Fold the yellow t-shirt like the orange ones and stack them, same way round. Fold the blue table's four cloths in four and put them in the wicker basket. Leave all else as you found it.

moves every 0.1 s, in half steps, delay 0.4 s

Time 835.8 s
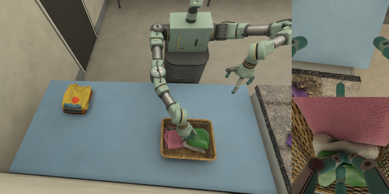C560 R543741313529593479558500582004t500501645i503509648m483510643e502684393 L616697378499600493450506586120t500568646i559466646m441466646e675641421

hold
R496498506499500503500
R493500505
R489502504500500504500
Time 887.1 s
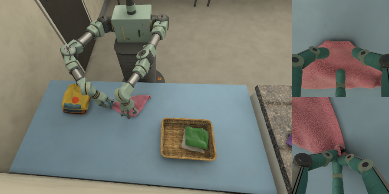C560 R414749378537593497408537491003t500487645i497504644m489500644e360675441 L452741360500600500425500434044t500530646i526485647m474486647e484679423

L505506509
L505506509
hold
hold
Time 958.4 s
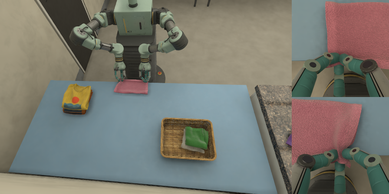C560 R429752437495584446418527550005t500488647i511505647m493503648e381657456 L478752432495584446410473467000t500505647i507496648m493493648e536665442

Rt500499500i502501500m497502500
Rt500502500m501499500
hold
Rm501499500
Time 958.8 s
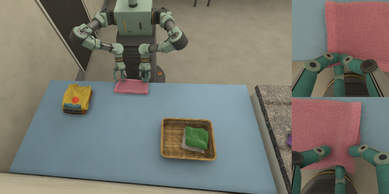C560 R429752437495584446418527550041t500470647i524514647m476513646e381657456 L478752432495584446410473467000t500505647i507495648m493493648e536665442

hold
R500496504
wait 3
R501498504
hold
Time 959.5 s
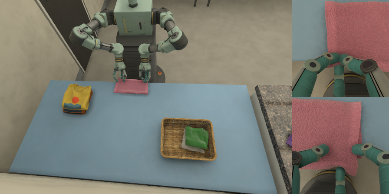C560 R429752437495584446418527550045t500469647i527515647m474515646e381657456 L478752432495584446410473467000t500505647i507495648m493493648e536665442

hold
R500496504
R500496504
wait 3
Rt500506500i496498500m504498500
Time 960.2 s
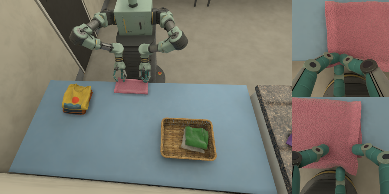C560 R429752438495584446418527550045t500469647i527515647m474515646e381657456 L478752432495584446410473467000t500505647i507495648m493493648e536665442

hold
Rt500506500i496498500m504498500
Rt500506500i496498500m504498500
Rt500505500i496498500m504498500
Rt500506500i496497500m504498500
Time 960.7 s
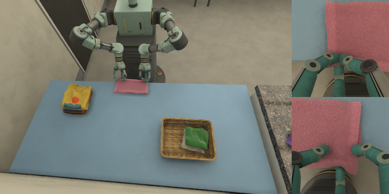C560 R429752438495584446418527550041t500472647i525514647m475514646e381657457 L478752432495584446410473467000t500505647i507495648m493493648e536665442

Rt500506500i496497500m504498500
Rt500505500i496497500m504498500
Rt500506500i495498500m504497500
Rt500506500i495498500m504497500
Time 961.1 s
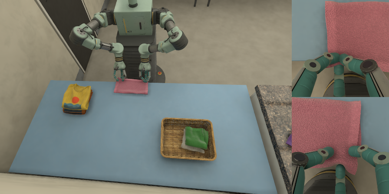C560 R429752438495584446418527550029t500479647i520512647m480512646e381657457 L478752432495584446410473467000t500505647i507495648m493493648e536665442

Rt500506500i495498500m504497500
Rt500506500i495497500m504498500
Rt500506500i495497500m504498500
Rt500506500i495497500m505497500
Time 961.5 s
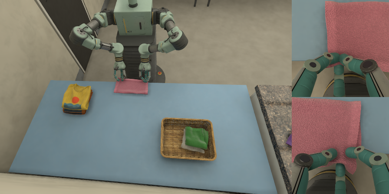C560 R429752438495584446418527550019t500485647i517509647m483510647e381657457 L478752432495584446410473467000t500505647i507495648m493493648e536665442

Rt500507499i494496499m505497499
Rt500504499i493495499m506496499
Rt500503498i497497498m507495498
Rm508495498
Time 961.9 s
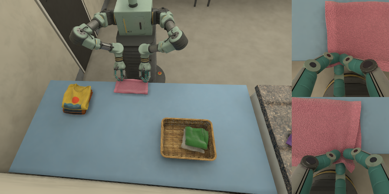C560 R429752438495584446418527550009t500491648i512507647m487508647e381657457 L478752432495584446410473467000t500505647i507495648m493493648e536665442

Rt500513494i486492492m512493493
Rt500525485i472484480m526485480
Rt500535475i461477465m537479465
Rt500536473i460475460m539477461
hold
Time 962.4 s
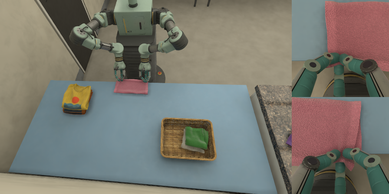C560 R429752438495584446418527550006t500492649i511507648m489507649e381657457 L478752432495584446410473467000t500505647i507496648m493493648e536665442

R499496503
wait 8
R501496502
hold
hold
hold
hold
hold
hold
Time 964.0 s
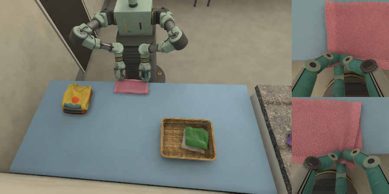C560 R429751438495584446418527550004t500494648i509508648m490507648e381656457 L478752432495584446410473467000t500505647i507496648m493493648e536665442

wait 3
R500490500503500501500 L500488500502500499500
R499482498504500500500 L501480497504500499500
R500472494506500500500e488472513 L500468494506498500500
R499464492508500499500 L501462491508498499500
R500458487508500499500 L500454487508498499500
R501454485508500499500 L499452485508500499500
R499452479508500499500 L497450482508500499500
R498452477508500499500 L499450479508500499500
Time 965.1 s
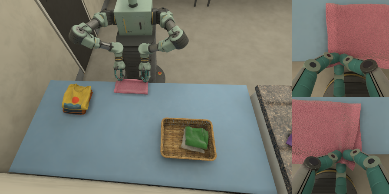C560 R429750438495585447418526550004t500494648i509508648m490508648e380654458 L478750431495585447410474466000t500505647i507496648m493493648e537663442

R497454475508500499500 L498452477508500499500
R497458475508500499500 L498456477508500499500
R498462477 L499464479506500500500
R499468481506500500500 L499470481504500500500
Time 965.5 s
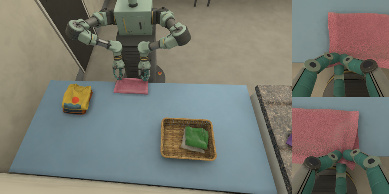C560 R429743435495587451418524551004t500494648i509508648m490508648e377648461 L478743429496587451410476464000t500505647i507496648m493493648e540657444

R500478487 L500480487
hold
hold
hold
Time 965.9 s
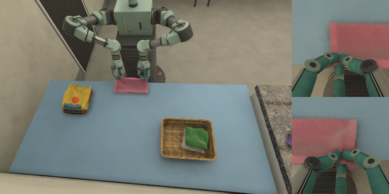C560 R428737431496589455418522552004t500494648i509508648m490508648e374643464 L478737425496589455410478463000t500505647i507496648m493493648e543653446

hold
hold
hold
R499492496 L499492496502500499500
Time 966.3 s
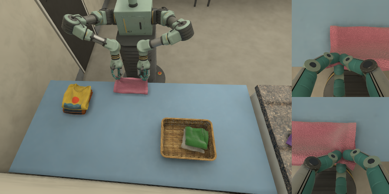C560 R428734429496590457418522553004t500494648i509508648m490508648e373642466 L478734423496590456410478463000t500505647i507496648m493493648e544652447

R498486488504500499500 L498486488504500500500e500490504
R496478478506500500500e498490507 L496476478508500499500e500486504
R497474469508500499500e498488507 L498472471508500499500
R496472465510500498500 L496470467510500498500
R496472461510500498500i461475461 L497472463511500500500
R495474459512500498500 L496474461513500500500
R497476458513500500500 L496478461513500500500
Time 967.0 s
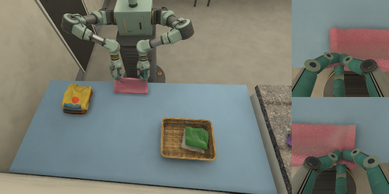C560 R428733427496591459418521553004t500494648i509508648m490508648e373641466 L477732421496591459410479463000t500505647i507496648m493493648e544651448

R497482463511500500500 L497482465512500498500
R499486468508500499500 L498486471508500499500
R499490481 L499490481506500500500
hold
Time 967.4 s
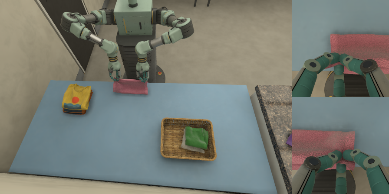C560 R427729421497593464418518554004t500494648i509508648m490508648e373640467 L477729415497593464410482461000t500505647i507496648m493493648e544649448

R500496500502500499500
hold
hold
hold
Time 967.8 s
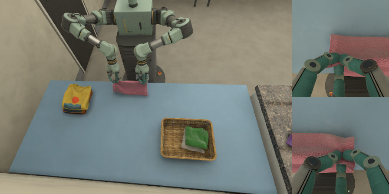C560 R427727416497595468418516555004t500494648i509508648m490508648e374640467 L476727410497595469409485461000t500505647i507496648m493493648e542649448

hold
hold
hold
hold
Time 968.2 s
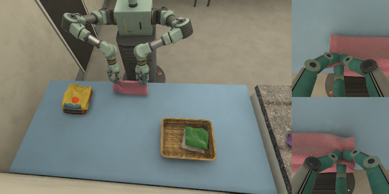C560 R427727416498595469418516555004t500494648i509508648m490508648e374640466 L476727410497595470409485460000t500505647i507496648m493493647e542649448

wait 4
R498498494 L500498500
R497500486 L501498497
R496504478501502502500
R498508477 L501500497497500499500
R498510484499500503500 L500504500
R500512494496500501500 L501506504496500500500
R502512510494500500500 L502510510496500500500
R503514525494500500500 L503512518494500500500
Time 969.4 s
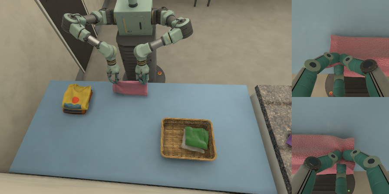C560 R426727414497595469418516555004t500494648i509508648m490508648e374641466 L476727410497595470409485460000t500505647i507496648m493493647e542649448

R502516533492500501500 L503516525492500501500
R501518538492500501500 L504518526490500502500
R501520536490500502500 L504520526490500502500
R502520533489500500500 L501518525489502500500
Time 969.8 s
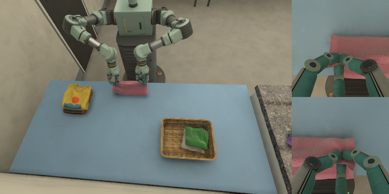C560 R426729412496595468418515556004t500494648i509508648m490508648e375642465 L476728409497595468409484461000t500505647i507496648m493493647e542650447

R502518529487500500500 L500518523489502500500
R502516527489500500500 L502516523489500500500
R502514523492500501500e507502495 L501514521490500502500
R501512521494500500500 L503512518492500501500
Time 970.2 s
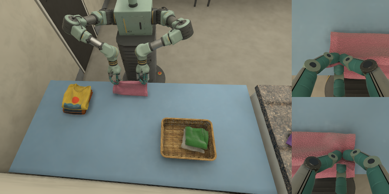C560 R427732417496593464418518555004t500494648i509508648m490508648e374643465 L477731413497593463410482461000t500505647i507496648m493493648e543651447

hold
hold
R501498504498500501500
L499498503
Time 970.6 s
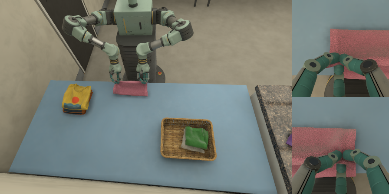C560 R427735420496591459418521554004t500494648i509508648m490508648e374643465 L477734416497591459409480463000t500505647i507496648m493493648e543652447

hold
hold
hold
R499494503 L501494504
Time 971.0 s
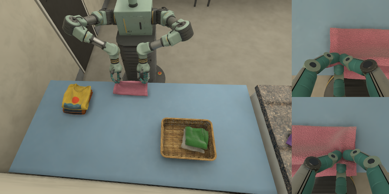C560 R427736422496590457418522553004t500494648i509508648m490508648e374643464 L477735417496590456409478464000t500505647i507496648m493493648e543652447

R499490503 L502490506
R500488504 L501486508
R500486506 L501486508
R502490510 L500488511
R502492510 L500492513
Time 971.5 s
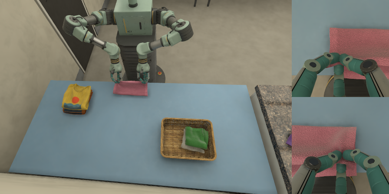C560 R427736422495590456418522553004t500494648i509508648m490508648e375643464 L477735417496590456409479464000t500505647i507496648m493493648e543652447

R500498513 L501496515
R501500515 L502500516
R501502515 L502502516
R500504513 L501504515
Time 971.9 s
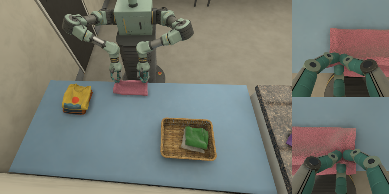C560 R427735423496590456418522553004t500494648i509508648m490508648e374642465 L477733418496590456409478464000t500505647i507496648m493493647e543651447

R500502511
hold
hold
hold
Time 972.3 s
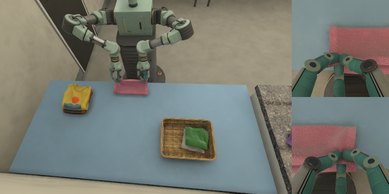C560 R428735424496590456418522553004t500494648i509508648m490508648e374642465 L477734421496590456409478464000t500505647i507496648m493493648e543651447

hold
R501502504 L501502504499500503500
R500508506 L500508506
R502514510497500499500 L501516508496498501500
R501518515 L502520510
R502520516496500500500 L502524512496500500500
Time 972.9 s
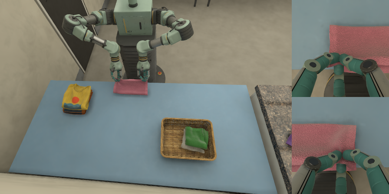C560 R428735425496590456418522553004t500494648i509508648m490508648e374642465 L477734421496590456409478464000t500505647i507496648m493493648e543651447

R501524519496500500500 L500526513494500502500e493516492
R501526519494500500500 L501528515494500502500
R501528519492500501500 L501530515492500501500
R501530521492500501500 L501532515492500501500
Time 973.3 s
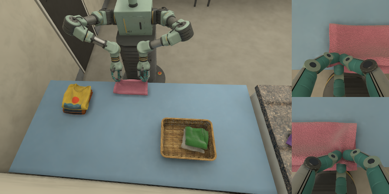C560 R428737426496589456418522553004t500494648i509508648m490508648e374643464 L477736422496589455410477463000t500505647i507496648m494493647e543653446

R501530519492500501500 L501534515492500501500
R503530518492500501500 L501534515492500501500
R502530516492500501500 L501534515492500501500
R502532516e515528484 L501534515494500500500
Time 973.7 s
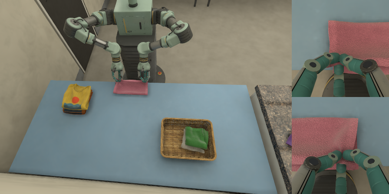C560 R428741429496588453418524552004t500494648i509508648m490508648e375646462 L477741424495588452410475464000t500505647i507496648m494493647e542655445

R501530515494500500500e516526485 L502532512494500500500
R501524515 L502526512494500500500
R502516516496500500500 L501516515
R503508518 L502508516
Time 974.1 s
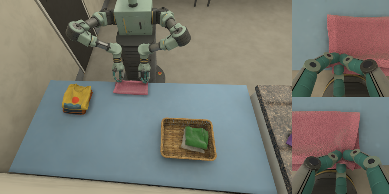C560 R428747431495586449418526551004t500494648i509508648m490508648e377651460 L478747426495586449410474465000t500505647i507496648m494493647e539660443

R501502519 L500504517
hold
hold
hold
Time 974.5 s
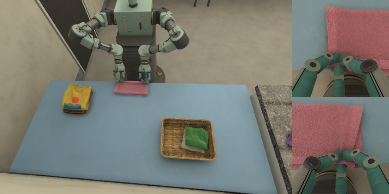C560 R429751433495584447418527550004t500494648i509508648m490508648e380654458 L478751427494584446410472466000t500505647i507496648m494493647e537664442

hold
Rt500534474i461475462m537477463 L501496504t500468475i462522460m536525462
R500496504t500520484i473482476m526483476 Lt500480484i473516474m526519475
Rt500492496i499497494m501498494 L501494504t500505496i498502492m501504493
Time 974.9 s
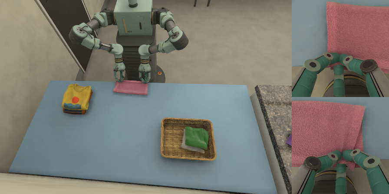C560 R429752435495584446418528550004t500494648i509508648m490508648e381655457 L478752429494584445410472466000t500505647i507496648m494493647e536665442

Rt500478499i520509499m481509499 Lt500522499i517490498m482493499
R501496504t500471500i524513500m477513500 L500494504t500524500i522484501m478491500
R501494504t500472501i525514502m477514502 Lt500523502i523482503m477489502
Rt500487500i511506500m489507500 L500494504t500510501i511492502m489495501
Rt500497500i503501500m497502500 Lt500502501i502498501m497498501
R500496504t500502500i499499500m501499500 Li498502500m502501500
